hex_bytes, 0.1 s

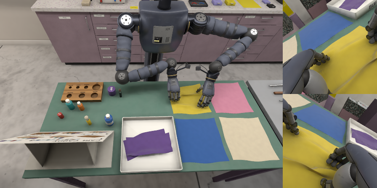R 254 807 582, 19 97 -12, 1 -12 -99, 37, tips 15 21 125, 21 73 126, 4 72 125, -13 73 122, -27 75 110. L 402 810 573, -19 98 0, 12 2 99, 96, tips 15 12 123, 21 -104 125, 4 -106 125, -13 -107 122, -28 -104 102. Base. Camera 826, 2 80 59, 100 -3 0

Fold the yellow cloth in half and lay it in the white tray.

80181A7EC8008008006F180080080080080C7FF8008008008008108007FF80C8017F98077EE8288017EA000800800800800800800800800800800800800800800800800800800
